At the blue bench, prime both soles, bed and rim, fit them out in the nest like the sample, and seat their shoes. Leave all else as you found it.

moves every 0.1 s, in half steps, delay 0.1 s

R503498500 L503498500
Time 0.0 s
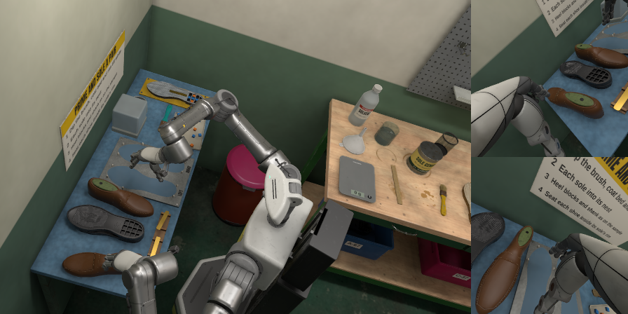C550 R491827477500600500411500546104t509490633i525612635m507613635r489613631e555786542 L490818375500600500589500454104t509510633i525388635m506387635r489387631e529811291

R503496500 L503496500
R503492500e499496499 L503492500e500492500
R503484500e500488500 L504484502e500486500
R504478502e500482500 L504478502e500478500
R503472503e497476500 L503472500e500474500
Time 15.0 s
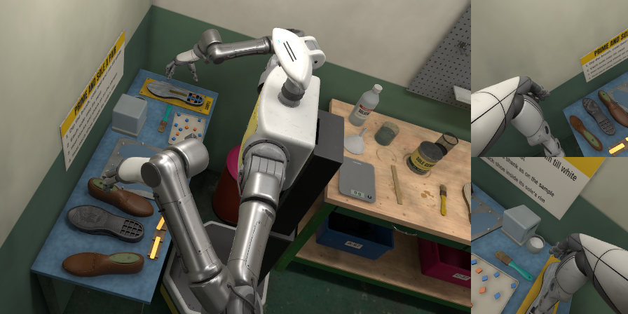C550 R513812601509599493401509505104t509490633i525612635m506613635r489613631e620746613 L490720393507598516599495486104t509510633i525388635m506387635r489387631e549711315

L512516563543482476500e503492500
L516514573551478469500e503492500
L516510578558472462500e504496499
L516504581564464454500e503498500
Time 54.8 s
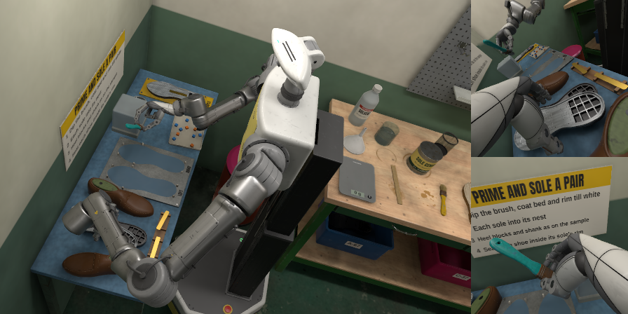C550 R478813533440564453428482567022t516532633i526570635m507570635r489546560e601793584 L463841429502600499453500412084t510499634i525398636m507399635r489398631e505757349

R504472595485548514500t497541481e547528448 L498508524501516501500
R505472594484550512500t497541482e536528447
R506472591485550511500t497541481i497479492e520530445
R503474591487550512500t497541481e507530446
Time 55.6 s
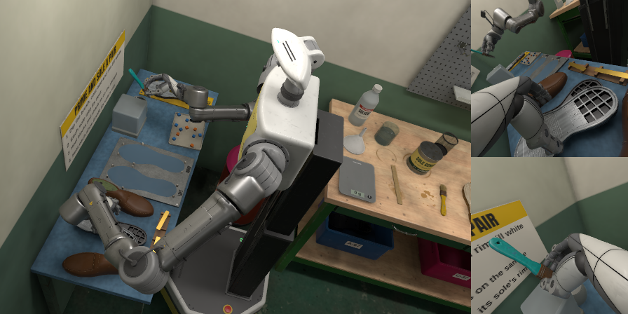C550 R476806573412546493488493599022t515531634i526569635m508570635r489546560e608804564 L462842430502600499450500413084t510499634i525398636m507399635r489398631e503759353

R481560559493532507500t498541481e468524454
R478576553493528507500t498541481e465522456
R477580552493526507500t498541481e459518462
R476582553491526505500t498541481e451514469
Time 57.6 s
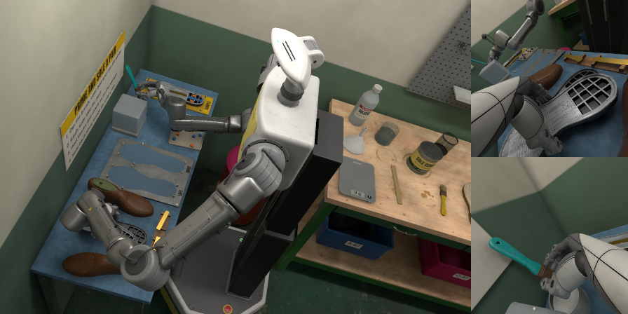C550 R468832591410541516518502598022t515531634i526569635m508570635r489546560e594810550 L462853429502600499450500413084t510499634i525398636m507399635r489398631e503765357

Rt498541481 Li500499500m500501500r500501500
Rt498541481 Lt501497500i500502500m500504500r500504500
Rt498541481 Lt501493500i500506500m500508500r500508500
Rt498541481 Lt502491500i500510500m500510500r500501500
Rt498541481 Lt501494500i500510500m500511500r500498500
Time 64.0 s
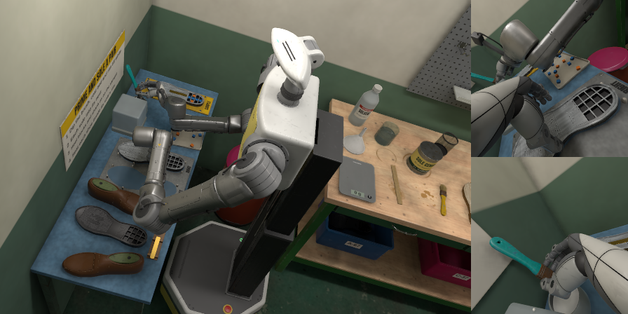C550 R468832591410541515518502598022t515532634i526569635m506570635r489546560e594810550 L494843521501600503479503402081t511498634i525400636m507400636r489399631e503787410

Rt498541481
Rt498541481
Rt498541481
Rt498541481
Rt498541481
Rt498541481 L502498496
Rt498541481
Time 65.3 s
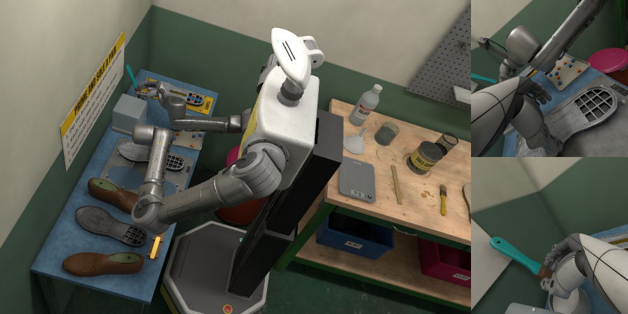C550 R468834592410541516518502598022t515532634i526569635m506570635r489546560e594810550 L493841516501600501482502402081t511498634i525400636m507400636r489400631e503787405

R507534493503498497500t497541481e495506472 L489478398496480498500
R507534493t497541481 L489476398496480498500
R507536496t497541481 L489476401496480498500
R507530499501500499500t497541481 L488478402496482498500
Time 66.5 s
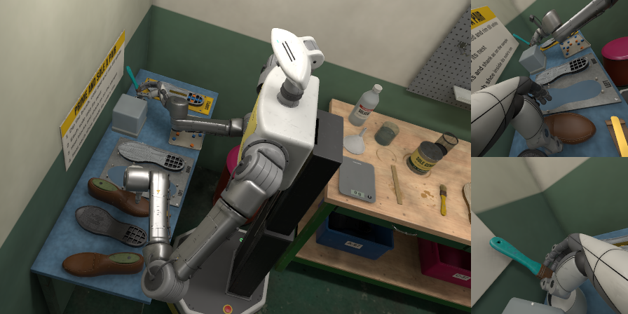C550 R471827588410543512512499599022t515531634i526569635m506570635r489546560e601811546 L485827453504600495524494403081t511498634i525400636m507400636r489400631e521773348

R565432453506480497500t497541481e576486514 L490476402496482498500
R565432453504480496500t497541481e574482518 L488478402496482498500
R564432454504480496500t497541481e570478525 L488478402494480497500
R560438452507480496500t497541481e564474528 L488478402493480498500
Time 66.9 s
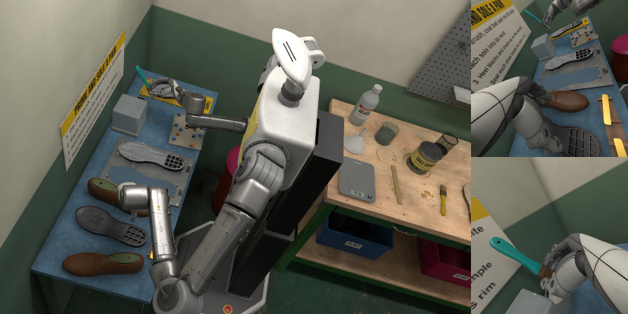C550 R487811576411546500497495600022t515531634i526569635m506570635r489546560e617807550 L482822429507600493540491409081t511498634i525400636m507400636r489400631e530760333

R551448452507478496500t497541481e557474529 L488478405494480500500
R538462450507476496500t497541481e544474533 L489478403496480498500
R520484445507470493500t497541481 L489476403496482498500
R503504442509468492500t497541481 L489476403494482500500
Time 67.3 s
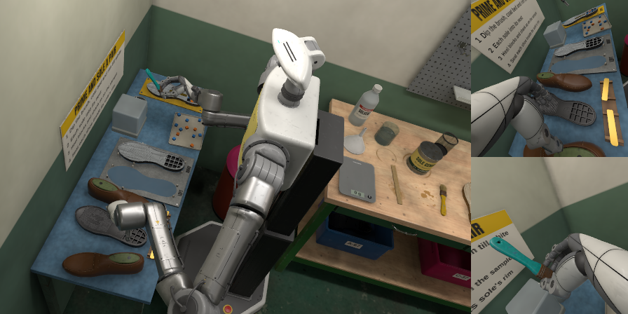C550 R495803564415551486478489597022t515531634i526569635m506570635r489546560e627801557 L479817407509599491553488416081t511498634i525400636m507400636r489400631e538743322

R492514442509466492500t497541481 L489478403494480500500
R489516442507464493500t497541481e491482549 L488478402496480498500
R489518442509464492500t497541481e484482553 L489476403496480498500
R489520442509466492500t497541481e477482552 L489476403494480500500
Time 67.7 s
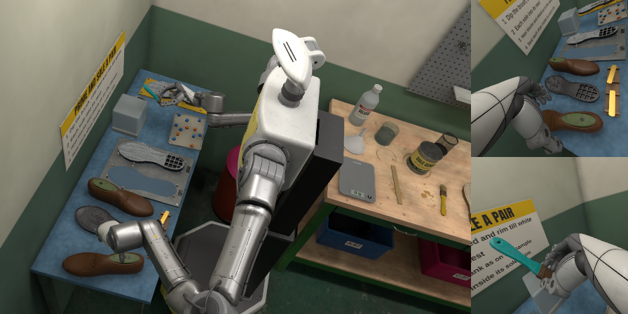C550 R493806551422556471457486589022t515531634i526569635m506570635r489546560e626798566 L477813388511599490563485424081t511498634i525400636m507400636r489400631e545724316

R488518440510466493500t497541481e470482553 L489476403494482500500
R488520440509464492500t497541481e462484553 L491480418496484498500
R488520440509464492500t497541481e456484552 L496488457
R488518440509464492500t497541481e447484552
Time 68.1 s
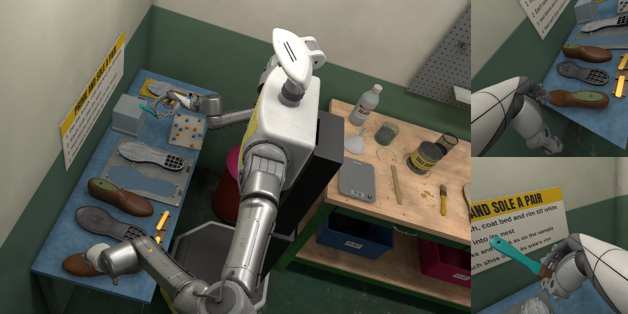C550 R490812535437564456432482571022t515531634i526569635m506570635r489546560e618795576 L474809369513599489572483433081t511498634i525400636m507400636r489400631e548709316

R486518439509464492500t497541481e439482549
R486518439510466490500t497541481e433482546
R486518439510466490500t497541481e426482541
R486518439509464492500t497541481e422480540
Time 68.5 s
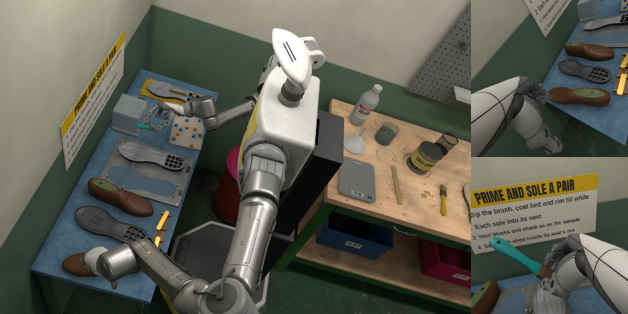C550 R488816521454571447415483550022t515531634i526569635m506570635r489546560e605792585 L474809369513598488572482433081t511498634i525400636m507400636r489400631e548709316

R486518439509464492500t497541481e418480536
R486518439509464492500t496541481e411478528
R485518437510464490500t496541481e404478524
R485518437510466490500t496541481e402476518
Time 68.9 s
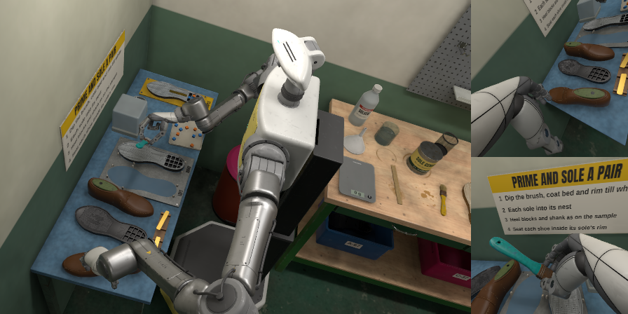C550 R486820508471577443405485528022t515531634i526569635m506570635r489546560e587788591 L474809369513598488572482433081t511498634i525400636m507400636r489400631e548709316

R485518437509466492500t496541481
R487516436509464492500t496541481
R487516436510464490500t496541481
R484516436510466490500t496541481
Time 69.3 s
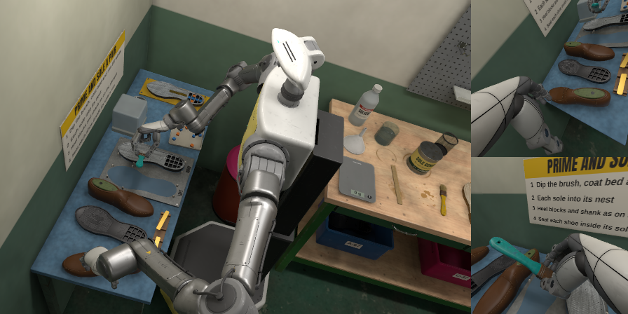C550 R483825494491582444400490501022t515531634i526569635m506570635r489546560e566783591 L474809369513598488572482433081t511498634i525400636m507400636r489400631e548709316

R484516436509466492500t496541481
R485516434509466492500t496541481e388458477
R485516434510466490500t496541481
R486514444509470492500t496541481
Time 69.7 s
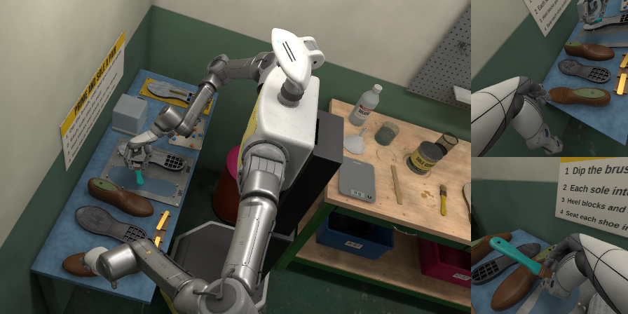C550 R481830478513586451404499472022t515531634i526569635m506570635r489546560e543775586 L474809369513598488572482433081t511498634i525400636m507400636r489400631e548709316

R492506471t496541481
R499498493500496500500t496541481
R503496503t496541481
Rt496541481
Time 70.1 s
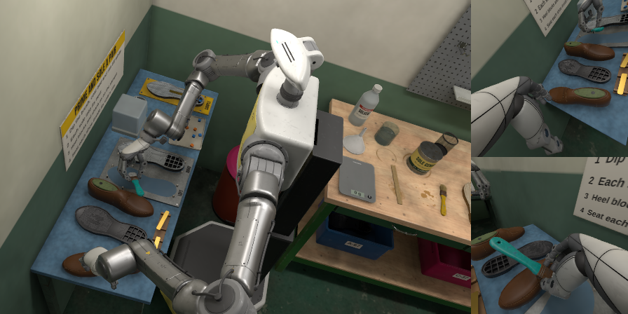C550 R480831474518587454406501466022t515531634i526569635m506570635r489546560e537773584 L474809369513598488572482433081t511498634i525400636m507400636r489400631e548708316

Rt496541481
Rt496541481
Rt496541481 L501498501
Rt496541481 L503498503
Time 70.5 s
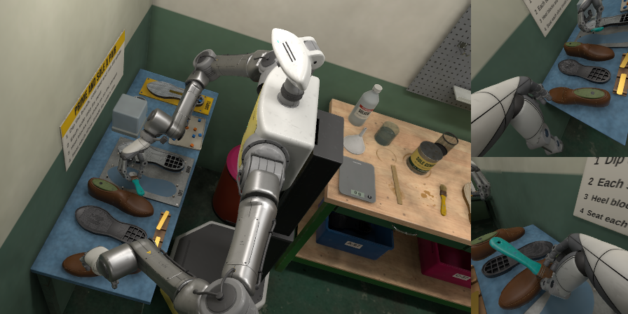C550 R480831474518587454406501466022t515531634i526569635m506570635r489546560e536773583 L474809369513598488572482433081t511498634i525400636m507400636r489400631e548709316

Rt496541481
Rt496541481
Rt496541481 L503498503
Rt496541481
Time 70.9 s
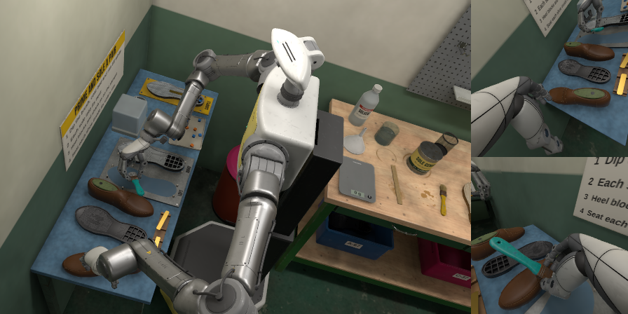C550 R480831474518587454406501466022t515531634i526569635m506570635r489546560e537773583 L474809369513598488572482433081t511498634i525400636m507400636r489400631e548709316

Rt496541481e510516493
Rt496541481e530538485
R503498500t496541481e540552479
Rt496541481e545556472
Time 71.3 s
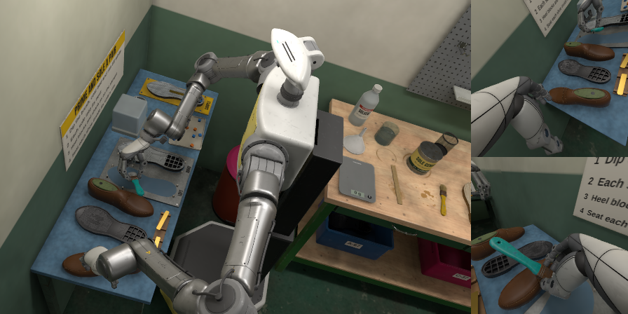C550 R479831474518587454406501466022t515531634i526569635m506570635r489546560e542780581 L474809369513598488572482433081t511498634i525400636m507400636r489400631e548709316

Rt496541481e543554470
Rt496541481e526534478
Rt496541481
Rt496541481
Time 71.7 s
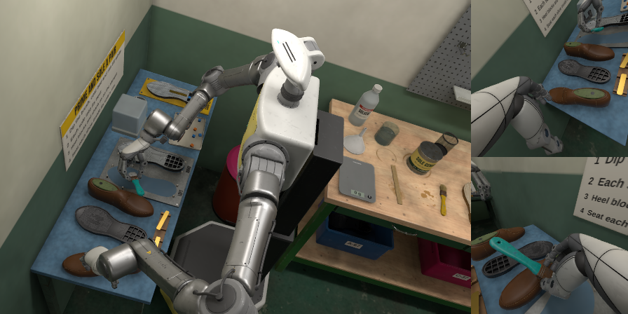C550 R480831474518587454406501466022t515531634i526569635m506570635r489546560e549787577 L474809369513598488572482433081t511498634i525400636m507400636r489400631e548709316

Rt496541481
Rt496541481
R495498491t496541481
R469496464500506500500t496541481
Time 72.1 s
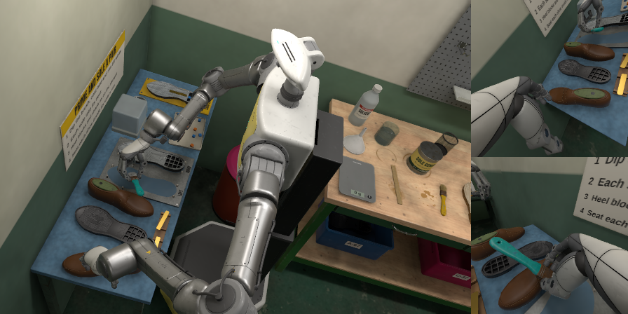C550 R479831474518587454406501466022t515531634i526569635m506570635r489546560e548787576 L474809369513598488572482433081t511498634i525400636m507400636r489400631e548709316

R443496436501510501500t495541481
R433498423501510501500t495541481
R430498423501512501500t495541481
R432502427501512501500t495541481
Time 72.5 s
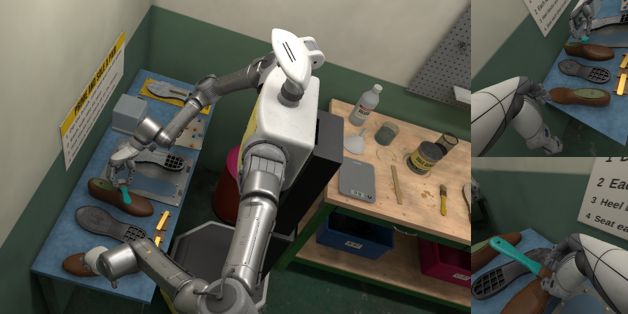C550 R467831460515587454404501472022t515531634i526569635m506570635r489546560e538791559 L474809369513598488572482433081t511498634i525400636m507400636r489400631e548709316

R433510434501512501500t495541481
R430524445500514503500t495541481
R428540452500514503500t495541481i496478492
R426550459500514503500t495541481e470490407
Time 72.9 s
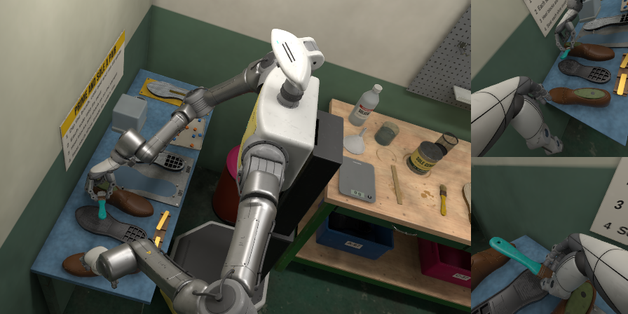C550 R449837445510588453402502481022t515532634i526570635m506570635r489546560e530791539 L474809369513598488572482433081t511498634i525400636m507400636r489400631e548709316

R430554467500514503500t495541480m500481491e475486409
R446550477500512503500t495541481i497478491e483488417
R465542480500506503500t495541480e484486436
R485524478500494503500t495541481m498482492e473474462
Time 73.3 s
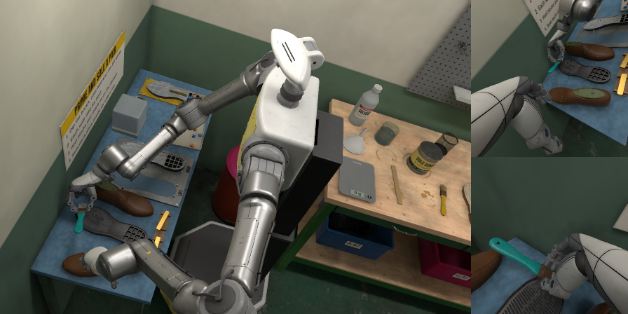C550 R437847439507588452401501488022t515531634i526569635m509570635r489546560e525787523 L474809369513598488572482433081t511498634i525400636m507400636r489400631e548709316

R499510473499484501500t495541481e462464480
R507500472499478501500t495541481
R515498469497476500500t495541481
R525496468497474500500t495541481
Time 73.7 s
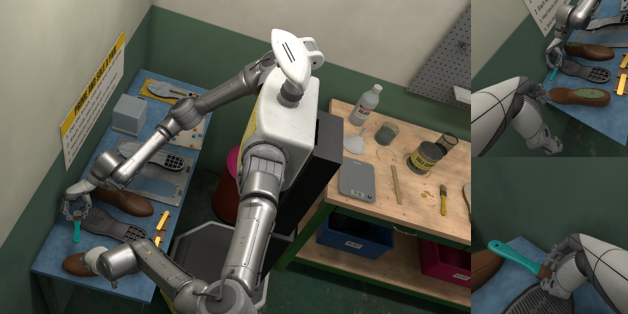C550 R437850432514587453404500473022t515531634i526569635m508570635r489546560e518780520 L474809369513598488572482433081t511498634i525400636m507400636r489400631e548709316

R532496467499472499500t495541481
R545494466499468499500t495541481
R556494466497466500500t496541481
R563494474496464498500t496541481
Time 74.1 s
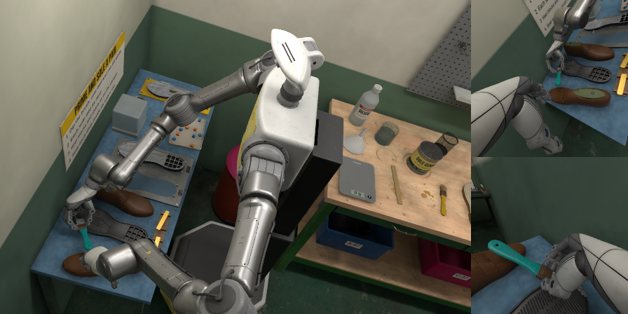C550 R445850425523587456411500454022t515531634i526569635m508570635r489546560e513775520 L474809369513598488572482433081t511498634i525400636m507400636r489400631e548709316

R567494478497462497500t496541481
R571492485497462497500t496541481
R575492493497462497500t496541481
R576492500499462496500t496541481i496479492e493490507
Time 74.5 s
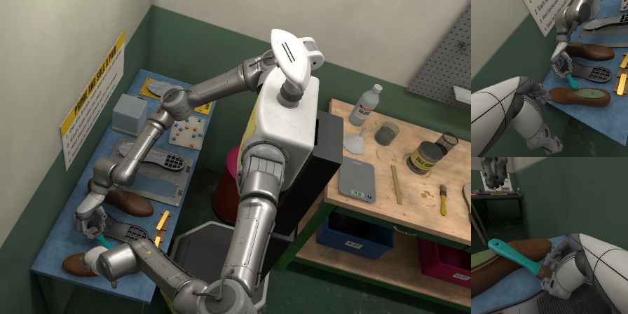C550 R459849421535586462427500432022t515531634i526569635m508570635r489546560e510771522 L474809369513598488572482433081t511498634i525400636m507400636r489400631e548709316

R576494502500462497500t496541481e497496506
R578494501497462497500t496541481e503502500
R578492495497462497500t496541481e506506492
R575494490499462496500t496541481
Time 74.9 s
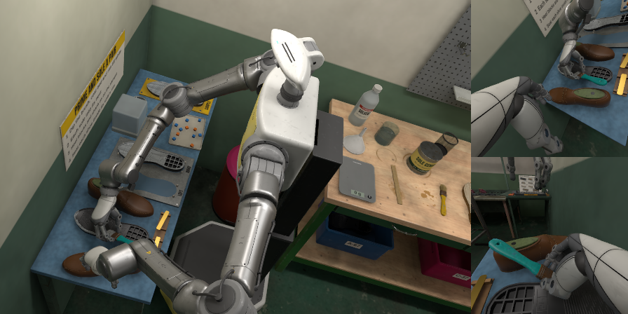C550 R478849421546585474451500413022t515531634i526569635m508570635r489546560e510770524 L474809369513598488572482433081t511498634i525400636m507400636r489400631e548709316

R573494487499462496500t496541481
R570494487499462496500t496541481
R570496490500462497500t496541481
R567494492500462497500t496541481
